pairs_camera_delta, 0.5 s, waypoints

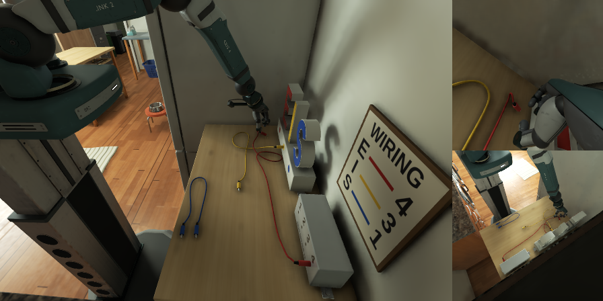R 163 -93 915, 22 91 34, 55 -41 73, 18, tips 16 24 106, 17 70 107, 6 43 73. Base. Camera 541, -3 -79 -62

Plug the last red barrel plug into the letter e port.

position x=+15 y=+4 z=+7 rotation rx=-1.7 ry=-1.7 rz=+3.5 grip=-4 thumb thumb_x=+1 thumb_y=+1 thumb_z=+0 index index_x=-1 index_y=+0 index_z=+1 middle middle_x=+0 middle_y=+0 middle_z=+0 | base forward=+0 left=+0 turn_left=-0.1
